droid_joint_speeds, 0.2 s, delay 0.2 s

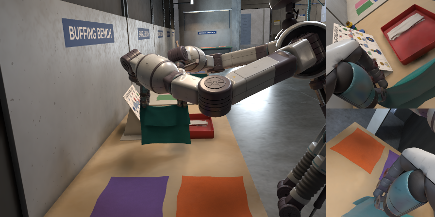R joints 99 17 -75 99 94 -69 -26, 585 206 263, 0 -1 -100, -23 97 -1, 0, tips 21 51 152, 30 67 154, 6 65 153. L joints 87 49 -53 86 98 -80 -46, 768 252 266, 1 0 -100, -23 97 0, 0, tips 22 -51 151, 30 -69 154, 6 -66 152. Torso joints 489. Base. Camera 208 1539 586, 33 -91 -24, -94 -33 -5

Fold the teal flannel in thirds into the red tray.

[-0.02, 0.17, 0.03, 0.27, -0.01, -0.01, 0.10, 1.00, 0.000, 0.000, 0.000, 0.000, 0.000, 0.000, 0.000, 0.000, 0.000, -0.04, 0.03, 0.01, 0.26, -0.04, 0.05, 0.21, 1.00, 0.000, 0.000, 0.000, 0.000, 0.000, 0.000, 0.000, 0.000, 0.000, 0.000, 0.000, 0.000, 0.00]
